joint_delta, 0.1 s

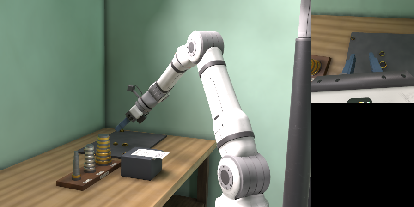R joints 44 28 97 61 43 83, 613 -349 108, 71 14 -69, 19 -98 0, 34. Torso joints 359. Base. Camera -77 1003 465, 36 -92 -17, -93 -37 2

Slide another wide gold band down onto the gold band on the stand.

R530563437497522479500 B500500500
